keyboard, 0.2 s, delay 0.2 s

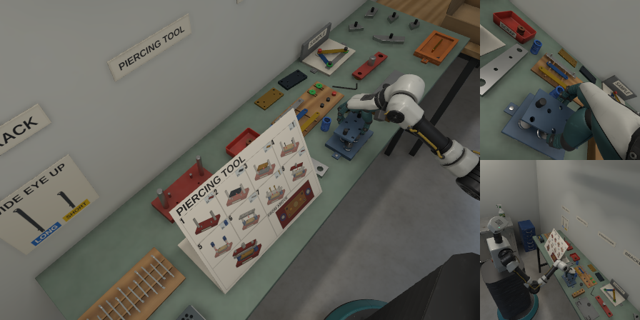R 349 840 731, 0 100 -1, -75 1 66, 62, tips 14 8 124, 24 84 125, 7 85 125, -10 43 55, -22 42 51. Base. Camera 917, -2 82 58, 100 2 0

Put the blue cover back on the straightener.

> f3 w1 e1 x15
